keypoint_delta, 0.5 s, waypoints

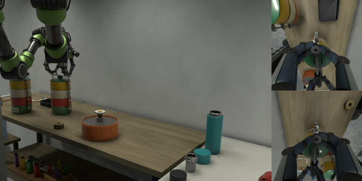R -401 257 1681, 0 100 -1, -39 -1 -92, 18, tips 0 -20 145, 12 16 147, -12 14 146. L -519 257 1769, -1 100 -1, 73 1 68, 17, tips 0 17 145, 12 -17 147, -12 -18 147. Base. Camera 1322, 0 21 98, 100 -2 0

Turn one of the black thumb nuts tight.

R500499499518500480486501524t500499500i500501500m500501500 L499500500507499474497500525t500501500i500500500m500500500 B500500500
